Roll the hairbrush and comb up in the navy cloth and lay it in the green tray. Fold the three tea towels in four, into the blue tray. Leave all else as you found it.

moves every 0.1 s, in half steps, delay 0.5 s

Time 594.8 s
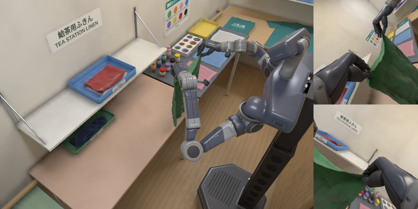C546 R564709556444581519428442539000t515540624i520552626m504549626r487547622l472549609e660720587 L530710506478585548494548413000t515461626i524447626m504446626r487454621l473451609e540730401

R471518523502502501500 L470520520500498504500e498512516
R469518524 L467520521e498516521
R469520524 L467520523504500502500e499512519
R469520522 L469520522
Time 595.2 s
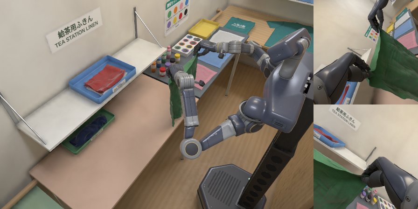C546 R559713561448582525430442542000t515540624i520552626m504549626r487547622l472549609e656720587 L522716510469585543491542410000t515460626i524447626m504446626r487454621l473451609e539729403

R469522522501500503500e493512495 L470520520501500503500
R469522522e493514495 L470520520503500503500
R470522520501500503500e491512496 L470522520
R470522520 L470524520503500503500
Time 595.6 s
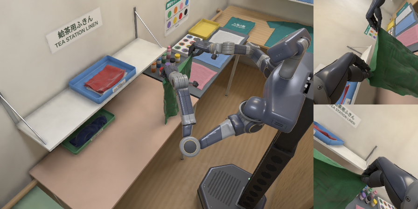C546 R551717567448581526430442542000t515540624i520552626m504549626r487547622l472549609e654723586 L515720515467584543491543410000t515460626i524447626m504446626r487454621l473451609e538731407

R471524523503500503500 L469524522505500504500
R471524523 L469522522505500504500
R472526521 L473524519503500503500
R473526519501500503500 L473526517503500503500
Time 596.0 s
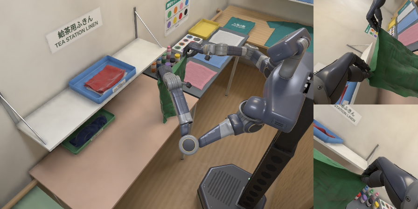C546 R543723572447581526431441542000t515540624i520552626m504549626r487547622l472549609e653725585 L507726521466583545490544411000t515460626i524447626m504446626r487454621l473451609e538734410

R473528519 L473528517505498504500
R475530518503500503500e490514492 L475532518505498504500
R479534515503500503500e493518491 L476534516505500504500
R481538514503500503500e494526489 L479536513505500504500
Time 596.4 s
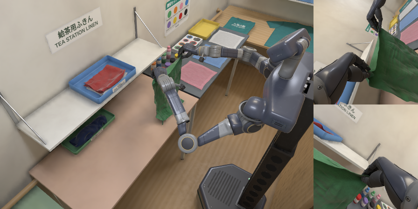C546 R536728577446580527432440541000t515540624i520552626m504549626r487547622l472549609e651729584 L500731525465581547489546412000t515460626i524447626m504446626r487454621l473451609e538737415

R484540513502500505500e494526489 L485538511505500504500
R485540511502500505500 L485540509505500504500
R485540511503500503500 L485540511507500505500
R485540511503500503500 L485540511
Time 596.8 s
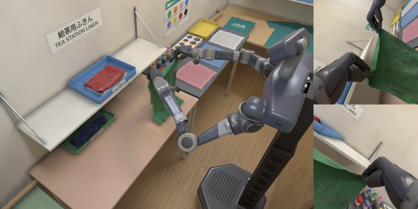C546 R530736581444578528433438540000t515540624i520552626m504549626r487547622l472549609e649733582 L493739530462578550488549414000t515460626i524447626m504446626r487454621l473451609e540741418

R485540511503500503500 L485540511505500504500
R486540514 L485540511505500504500e510516517
R486540514501502503500 L485542511505500504500e509514519
R485538511 L483538510505500504500
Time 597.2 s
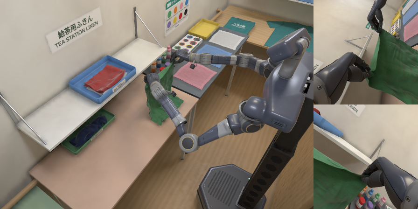C546 R526744584442576529434435539000t515540624i520552626m504549626r487547622l472549609e648739579 L490747533460575553487552416000t515460626i524447626m504446626r487454621l473451609e543747421

R482538512501500503500 L483540510
R482540512 L483538510502500501500
R484538513e483510489 L484538513
R485534511 L487534512
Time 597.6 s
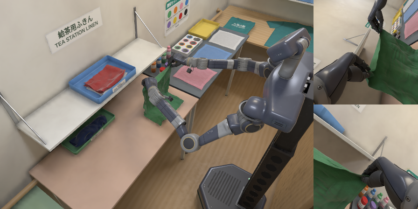C546 R522754587441575531436434538000t515540624i520552626m504549626r487547622l472549609e647745576 L486756536458572555485554417000t515460626i524447626m504446626r487454621l473451609e545751425

R487528510 L487528510
R491520507 L491520507
R494512504 L494512504
R499506502
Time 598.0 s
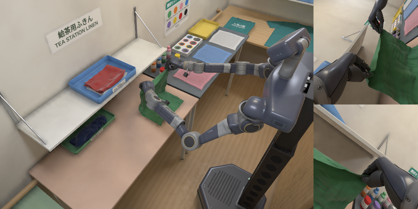C546 R518763590440574531436433538000t515540624i520552626m504549626r487547622l472549609e644749572 L481766539458571556485556418000t515460626i524447626m504446626r487454621l473451609e547753431

hold
hold
hold
hold
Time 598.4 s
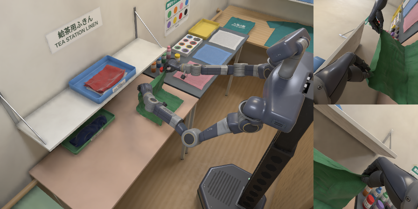C546 R515768592440574531436433538000t515540624i520552626m504549626r487547622l472549609e641750570 L479771541458571556485556418000t515460626i524447626m504446626r487454621l473451609e547754435

hold
hold
R502496501 L501496498
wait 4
R507502494 L509502495
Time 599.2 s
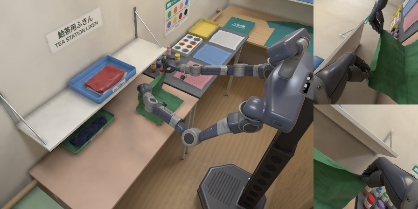C546 R515768592440574531436433538000t515540624i520552626m504549626r487547622l472549609e641750570 L478771541458571556485556418000t515460626i524447626m504446626r487454621l473451609e547754435

R513506488501502498500 L515506491498500499500
R520512482499502497500 L519510484494500498500
R526516478499502497500 L524512479493502495500
R529520477499502497500 L526516478492502494500
R527520477499502497500e518514494 L525518480492502494500e500500478
R526522478499500497500 L525520482492500494500
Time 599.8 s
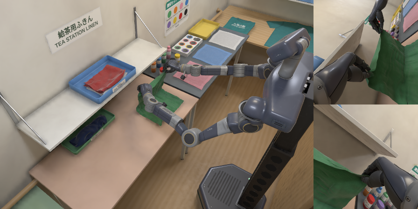C546 R516769591441574531436433538000t515540624i520552626m504549626r487547622l472549609e642751570 L480772540458572556485555418000t515460626i524447626m504446626r487454621l473451609e548754434

R525524480497500497500 L522520483492500494500
R525524480 L524520484492502492500
R524522479499502497500 L525522482492502492500
R524524479499502497500 L523522481492502494500
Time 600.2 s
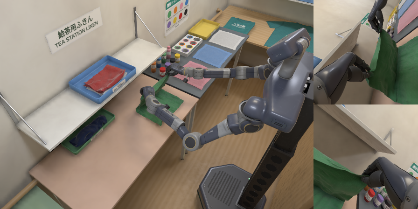C546 R521773586443576531436435540000t515540624i520552626m504549626r487547622l472549609e646755568 L485776536461576552486551415000t515460626i524447626m504446626r487454621l473451609e549756429

R525524480499500497500 L522522483493502495500
R525524480497500497500 L522522483493500495500
R522524483 L522522483492500494500
R523526481499502497500e513514488 L522522483492502494500
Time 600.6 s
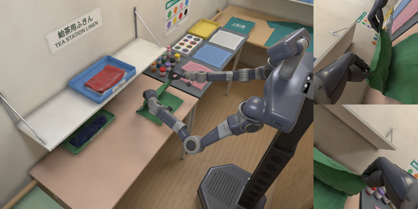C546 R526779582444577530435437541000t515540624i520552626m504549626r487547622l472549609e651760566 L490781532466581547488546412000t515460626i524447626m504446626r487454621l473451609e550757425

R523528481497502497500e515512489 L522524483493502495500
R522526483e514514486 L522526483493500495500
R520528482497500497500 L521526485493500495500
R522528483 L519524486492502494500e500498494
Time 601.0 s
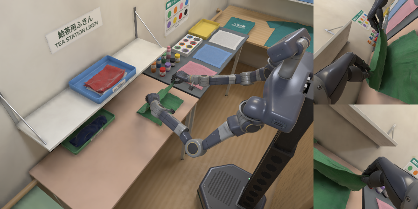C546 R532785577446579530433439543000t515540624i520552626m504549626r487547622l472549609e655764562 L495787528470585542489541409000t515460626i524447626m504446626r487454621l473451609e551759422

R520530482499500497500 L519526486492502494500e498496495
R519532484499500497500 L517528485492500494500
R519530486497500497500 L518528488490500494500
R516528487 L515526489492500494500
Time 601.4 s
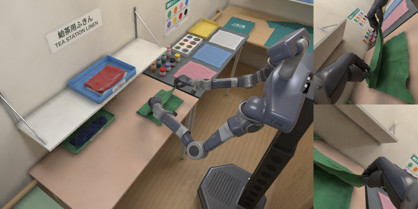C546 R536791574448581529433441544000t515540624i520552626m504549626r487547622l472549609e659767559 L499792524473588538490537408000t515460626i524447626m504446626r487454621l473451609e554761419

R513524490 L513522490493500495500
R509518493498502499500 L509518493495500496500
R509512495 L508510497496500498500
L505504498
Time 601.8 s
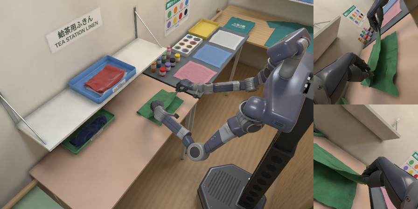C546 R540798570450582527431443545000t515540624i520552626m504549626r487547622l472549609e663771555 L503800521478592531491530405000t515460626i524447626m504446626r487454621l473451609e554761418

hold
R503498499
hold
R503500499 L503498499
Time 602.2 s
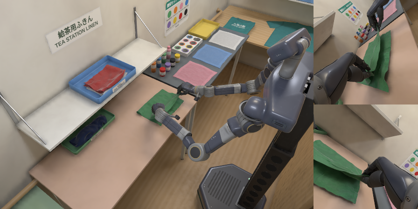C546 R542802569451583527431444546000t515540624i520552626m504549626r487547622l472549609e664773551 L504803520480594529492527404000t515460626i524447626m504446626r487454621l473451609e555762418

R503502497 L504498495497500497500
R504502495502500501500 L508500492493500495500
R507506494 L511500489490498494500
R509508493503500503500 L514502486487498490500
R509510493 L512504487485498489500
R509512493503498503500 L511506489485498489500
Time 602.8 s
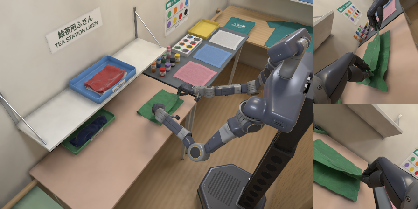C546 R542803569451583527431444546000t515540624i520552626m504549626r487547622l472549609e665773551 L505803519481594528492527404000t515460626i524447626m504446626r487454621l473451609e554761418

R509514495e507506488 L508508492485498489500
R509514495503500503500e505506489 L507510494483498489500
R508516497 L505512498485500489500
R506518496503500503500 L502514501487500490500
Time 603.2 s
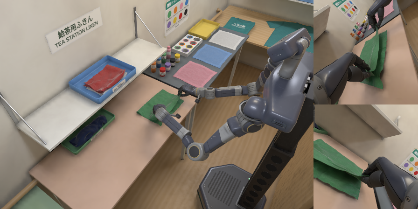C546 R543805567449581528432442545000t515540624i520552626m504549626r487547622l472549609e666775547 L507804517487597518495518402000t515460626i524447626m504446626r487454621l473451609e552759418

R506516496504500506500 L501516503489498491500
R506516496 L500518504490500494500
R505514498503500503500 L500516504493500495500
R505512498503500503500 L500514504495500496500
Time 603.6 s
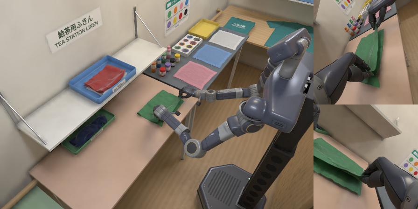C546 R544808566447580529433440544000t515540624i520552626m504549626r487547622l472549609e668777544 L509807515495600507497506400000t515460625i524447626m504446626r487454621l473451609e549756421

R505508498 L500510504496500498500
R503504497 L501506503
L502502501498500499500
hold
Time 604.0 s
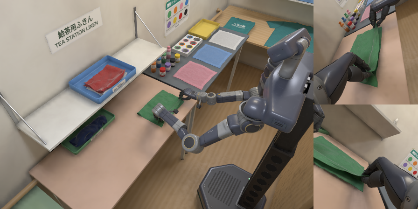C546 R545812566445577531435436542000t515540624i520552626m504549626r487547622l472549609e669779539 L508812516501600499498499400000t515460625i524447626m504446626r487454621l473451609e547754426

hold
hold
hold
R503498499501500503500t503524488i500484493m501494496r500502500l500502500 L502500496t503471487i496514493m501509495r500497501l499498501
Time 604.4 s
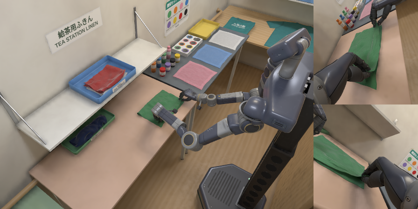C546 R545813565444577532436436542000t515540624i519552626m504549626r487547622l472549609e669779538 L508813517502600497497497400000t515460625i524447626m504446626r487454621l473451609e546753429

R503498499503500503500t501508495i501498498m500505498r499510501l499507501 Lt502489495i497501498m500498498r500492500l497490502
R505498498503500503500t500490500i502513500m500514500r499520500l499518501 L502500494t501510499i499489499m500489499r500482501l499482501
R505496498503500503500t499483501i501518500m500517501r500520500l500517500 L503498493502500501500t501519500i500485500m500489499r500482500l501483500
R503494497t500481501i500517499m500514500r501513499l501512499 Lt500522500i500483500m500486500r501489500l502487499e499496493
R503496497501502503500t500489501i500509500m500510500l501507499 L504498495t500512500i500491500m500491500r500491499l501493499
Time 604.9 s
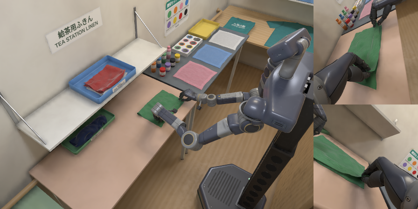C546 R545813565444576532436435542000t515540624i519552626m504549626r487548622l472550609e669779537 L508813517502600497497497400000t514460625i523446626m504446626r487453622l473450609e546753429

Rt500497500i500502500m500505500l501505499 Lt500503500m500496500l500495499
Rr500501500 Lt500499500i500501500
R503498499t500499500
hold
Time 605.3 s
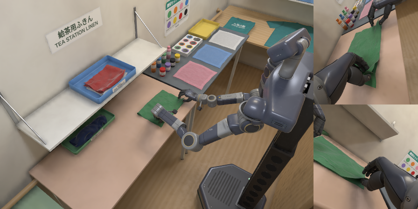C546 R546812565442574533437433540025t515526624i521568625m504566625r487569622l472568610e670780536 L508813516502600498498498400028t515475625i521431626m504433625r487434622l472431610e546753427

hold
hold
hold
R510500498 L503490499
R518498494 L503482499
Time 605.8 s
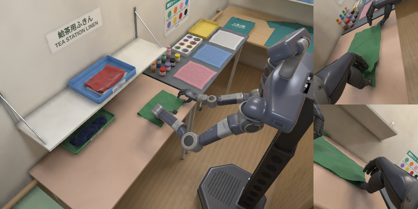C546 R546812565442574534438433541032t515524624i521570625m504570625r487571622l473573609e670780536 L508813515502600498498498400034t515478624i521429625m504429625r487428621l472426609e546753427

R524496490 L502472496501500503500
R526494489500498500500 L503464497501498503500
R528490490499498497500 L504462495503494503500
R524484490496500494500 L505462493505492504500
R519476491492500492500 L507464494507490503500
R516470492491500490500 L507466494507488503500
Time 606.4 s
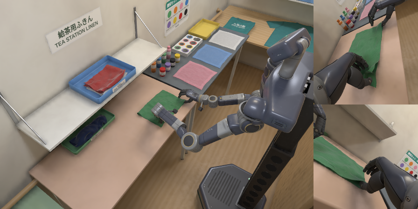C546 R548812564442574534438433541032t515523624i521570625m504570625r487571622l473573609e673781532 L508810515501600498498498400034t515478624i521429625m504429625r487428621l472426609e546752425

R516466493492500488500 L508472492505486504500
R512464492493500491500 L508476492505488504500e503500477
R511464494493500491500 L508478492506490502500
R509464495494500493500 L508480492506490502500
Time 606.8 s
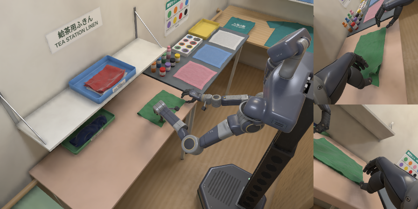C546 R554808562445578531435437543032t515523624i521570625m504570625r487571622l473573609e677781530 L509801514499600502505502400034t515478624i521429625m504429625r487428621l472426609e546752421

R505466498494500493500 L508484492506492502500
R503470499496500494500 L507486494504494502500
R503476497497498497500 L504490495502494501500
R503484499 L504494495
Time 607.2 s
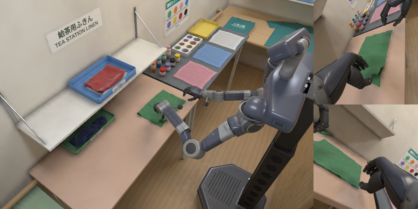C546 R556801560451583527431444546032t515523624i521570625m504570625r487571622l473573609e679777540 L510796513496600506513506401034t515478624i521429625m504429625r487428621l472426609e548753415

R502492501498500499500
L503498499
hold
R503498499
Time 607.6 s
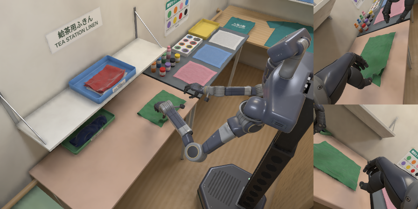C546 R557795559454586523428449547032t515523624i521570625m504570625r487571622l473573609e677775545 L511793512494599508518509402034t515478624i521429625m504429625r487428621l472426609e549755412

R503498497t500496500i500504500m500504500r500504500l500505500 L504498500t500504500i500496500m500496500r500496500l500496500
R508496492499504497500t500493500i500507500m500507500r500507500l500507500 L509496504t500506500i500494500m500494500r500494500l500494500
R511492485495506491500 L513494510499504502500
R514488476492508488500 L520490515497508501500
R520484472489510485500 L525486519496508498500
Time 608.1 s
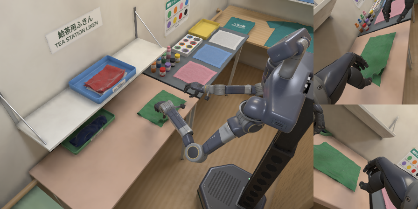C546 R557794560454586523428449548032t515523624i521570625m504571625r487571622l473573609e677775546 L511793512494600508518509402034t515478624i521429625m504429625r487428621l472426609e550755412

R523484466488512482500 L528486520497508497500
R523484466488512482500 L530486521496508498500
R523484466488510482500 L530486521496510498500
R523484466488510482500 L528486520496510498500
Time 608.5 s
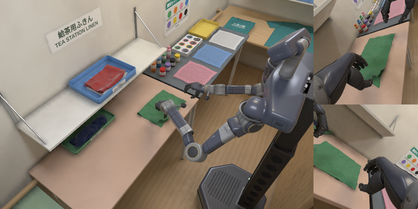C546 R559793556462590521427457553046t515517624i521577625m504577625r487578622l473579609e675776546 L514792514494600507515508401045t515483624i521423625m504423625r487423621l472420609e549754413

R522484468488512482500 L528486522496508498500e485484520
R522484468490512483500 L529488523496510498500e485482520
R522486468490512483500 L528488520497510497500
R522486468487512484500 L528486520497508497500
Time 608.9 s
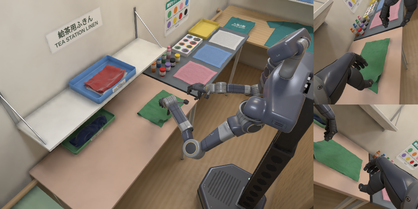C546 R564790549474595515427470562046t515516624i521577625m504577625r487578622l473579609e668777544 L520789518496600505509505401046t515484624i521423625m504423625r487423621l472420609e546752417

R521486470489510485500 L525486519498508499500
R517486475491508485500 L522488515498506499500
R513490479494506489500 L517492511498504499500
R510494487496504494500 L512494507498504499500
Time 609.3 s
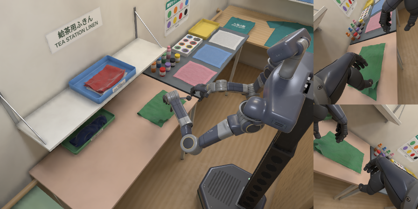C546 R569786541490599507431487571046t515516624i521577625m504577625r487578622l473579609e658775546 L526786524499600502501502400046t515484624i521423625m504423625r487423621l472420609e544749422

R507496494497502497500 L507496503
hold
hold
L503500499
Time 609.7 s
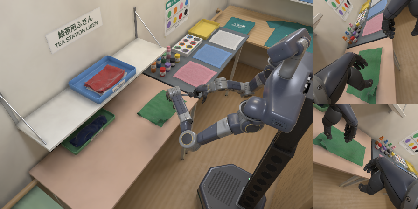C546 R572784536499600502434498575046t515516624i521577625m504577625r487578622l473579609e650773547 L530784527499600501497501400046t515484624i521423625m504423625r487423621l472420609e542747426

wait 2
R502502501
hold
L503500499
hold
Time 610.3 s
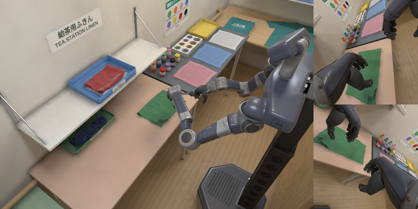C546 R573784535500600501435500576046t515516624i521577625m504577625r487578622l473579609e649773547 L531784527499600500496500400046t515484624i521423625m504423625r487423621l472420609e542747426

hold
hold
R501504498 L502504501
R501516498e498514506 L502516501e499514502
R503534499e498532506 L503532499e499532502
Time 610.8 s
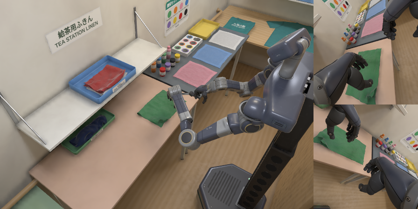C546 R573784535500600501435500576046t515516624i521577625m504577625r487578622l473579609e649773547 L531784527499600500496500400046t515484624i521423625m504423625r487423621l472420609e542747426

R502546501e502542501 L503544499e499544502
R502548501e505544498 L502548501e502544501
R503544499e503542497 L503546499e502542501
R503536499e497538501 L503534499e499538502
R503520499e491530507 L503518499e497528503
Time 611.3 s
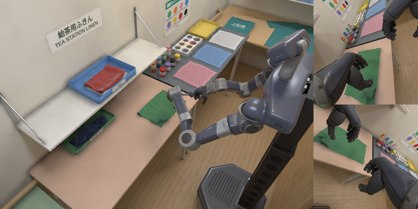C546 R573788535500600501435500576046t515516624i521577625m504577625r487578622l473579609e650777547 L531788527499600500496500400046t515484624i521423625m504423625r487423621l472420609e542751427

hold
hold
hold
hold
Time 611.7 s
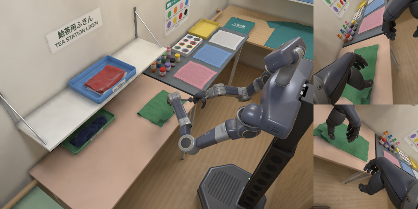C546 R573799535500600501435500576046t515516624i521577625m504577625r487578622l473579609e650786547 L531799527500600500496500400046t515484624i521423625m504423625r487423621l472420609e543760426

hold
B501502498
B502507493
B502515486
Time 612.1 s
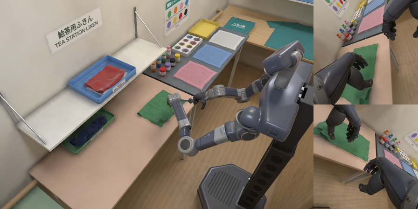C546 R573799535500600501435500576046t515516624i521577625m504577625r487578622l473579609e649788547 L531799527499600500496500400046t515484624i521423625m504423625r487423621l472420609e542762427

B503523478
B504531470
B506538464
B507545458
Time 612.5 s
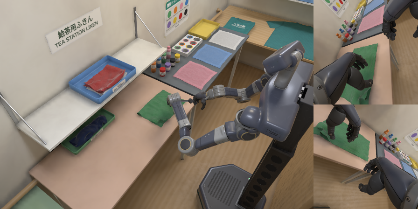C546 R573799535500600500436500577046t515516624i521577625m504577625r487578622l473579609e649788547 L531799528499600500495500400046t515484624i521423625m504423625r487423621l472420609e541762427

B508550452
B509555447
B510559443
B511562440
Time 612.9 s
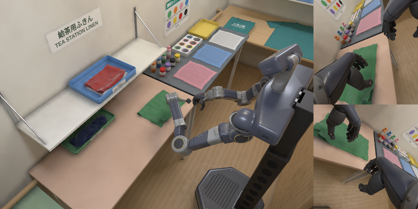C546 R571799532500600500443500582046t515516624i521577625m504577625r487578622l473579609e648788537 L528799529499600500486500401046t515484624i521423625m504423625r487423621l472420609e530762427

L499500497 B512564437
B512566436
B512567435
B512567435
